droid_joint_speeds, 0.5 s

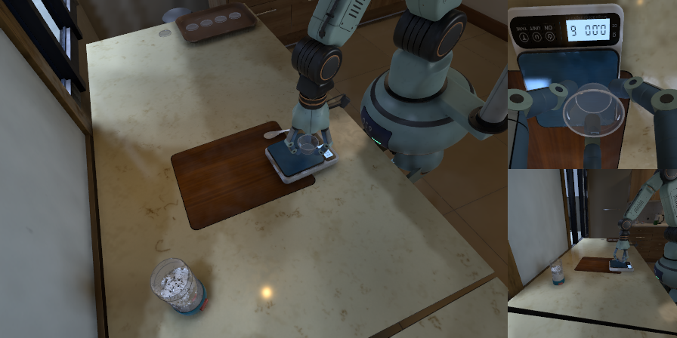R joints -11 7 130 -3 32 -46, 323 71 81, 0 1 -100, 50 87 1, 38, tips 0 -25 146, 24 13 146, -24 14 146. Torso joints 167. Camera 606 503 659, -17 -58 -79, -92 38 -8

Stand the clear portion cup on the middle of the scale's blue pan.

[0.15, 0.04, -0.08, 0.06, 0.04, -0.04, 0.84, 0.000, 0.000, 0.000, -0.002, 0.001, 0.000, 0.000, 0.000, 0.000, 0.000]
